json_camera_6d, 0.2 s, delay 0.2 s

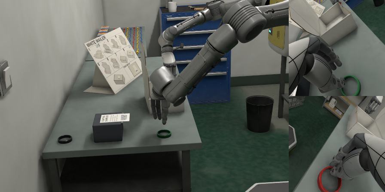R 153 -91 2148, 6 95 31, 2 31 -95, 0, tips 17 42 135, 25 58 136, 7 58 136, -12 57 132. L 75 88 1555, 6 92 39, 16 38 -91, 28, tips 15 -29 134, 25 -73 135, 6 -73 135, -12 -73 131. Base. Camera 1580, -6 -93 -35
{"right": {"position": [0.153, -0.091, 2.148], "rotation": [0.998, -0.067, -0.004, 0.017, 0.313, -0.950], "gripper": 0.000, "thumb": [0.017, 0.042, 0.135], "index": [0.025, 0.058, 0.136], "middle": [0.007, 0.058, 0.136], "ring": [-0.012, 0.057, 0.132]}, "left": {"position": [0.075, 0.088, 1.555], "rotation": [0.985, -0.116, 0.128, 0.163, 0.378, -0.911], "gripper": 0.028, "thumb": [0.015, -0.029, 0.134], "index": [0.025, -0.073, 0.135], "middle": [0.006, -0.073, 0.135], "ring": [-0.012, -0.073, 0.131]}, "base": [0.000, 0.000, 0.000]}

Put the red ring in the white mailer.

{"right": {"position": [0.153, -0.105, 2.141], "rotation": [0.998, -0.069, -0.005, 0.017, 0.310, -0.951], "gripper": 0.000, "thumb": [0.019, 0.058, 0.129], "index": [0.023, 0.052, 0.133], "middle": [0.007, 0.056, 0.134], "ring": [-0.012, 0.054, 0.131]}, "left": {"position": [0.074, 0.088, 1.555], "rotation": [0.985, -0.117, 0.128, 0.163, 0.378, -0.911], "gripper": 0.028, "thumb": [0.015, -0.029, 0.134], "index": [0.025, -0.073, 0.135], "middle": [0.006, -0.073, 0.135], "ring": [-0.012, -0.073, 0.131]}, "base": [0.000, 0.000, 0.000]}
